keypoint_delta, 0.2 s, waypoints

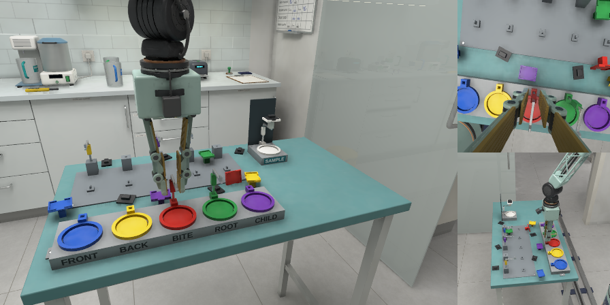R -120 324 557, -1 100 1, 94 0 34, 26. Base. Camera 411, 1 41 91, 100 -2 0

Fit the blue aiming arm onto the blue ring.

R500497500500501500500501500 B500500500
